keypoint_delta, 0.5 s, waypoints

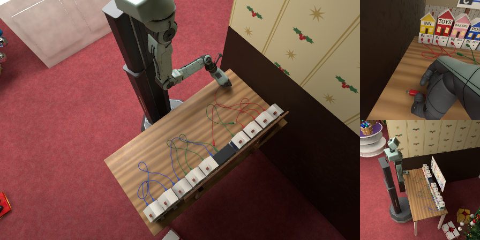R 293 1469 914, 43 87 22, 47 -1 -88, 10, tips 22 35 128, 24 77 130, 8 52 90, -13 48 80. Base. Camera 1485, -4 92 38, 100 4 0

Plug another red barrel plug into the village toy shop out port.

R507518505500500501500500501t500500500i500500500m500500500r500500500 B500500500
